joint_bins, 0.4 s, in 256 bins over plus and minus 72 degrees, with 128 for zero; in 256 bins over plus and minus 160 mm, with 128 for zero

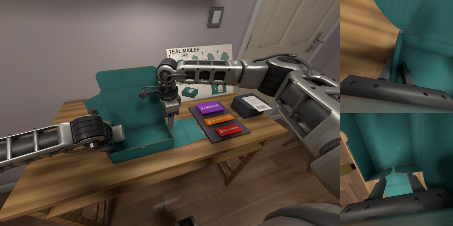R joints 90 33 -92 96 -91 87 -28, 459 -121 83, 1 1 -100, 100 1 1, 57. L joints 73 37 -89 117 -137 83 -96, 458 99 35, 50 -2 -87, 0 -100 2, 26. Torso joints 353. Base. Head -17 41. Camera 120 -25 434, 72 -22 -66, -29 -96 0

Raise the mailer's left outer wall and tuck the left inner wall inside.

131 128 130 128 131 131 128 134 128 129 128 129 129 129 128 34 128 128 128 128 128 128
